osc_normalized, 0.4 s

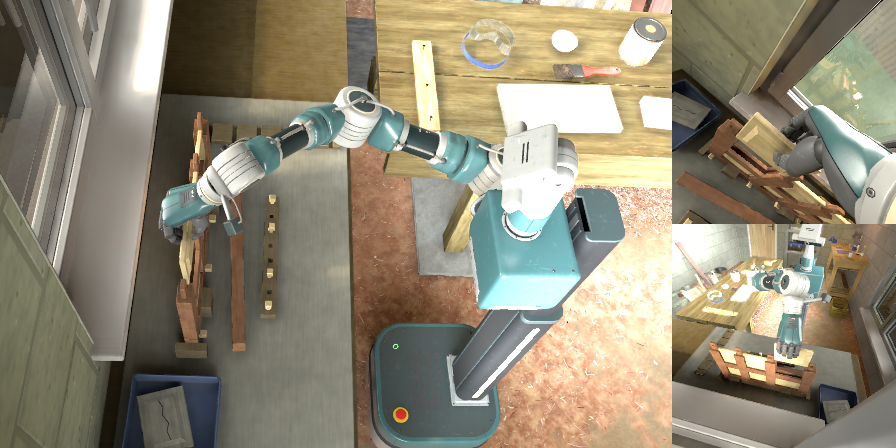R 709 13 373, 1 0 -100, 99 14 1, 12, tips 15 32 124, 21 61 126, 4 59 125, -12 56 121, -28 61 109. Base. Camera 559 686 1615, -10 -49 -86, -99 3 10

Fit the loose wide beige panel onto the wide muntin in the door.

[0.016, -0.004, -0.039, 0.019, -0.004, 0.014, 1.00, 0.000, 0.000, 0.000, 0.000, 0.000, 0.000, 0.000, 0.000, 0.000, 0.000, 0.000, 0.000, 0.000, 0.000, 0.000, 0.000, 0.000, 0.000]
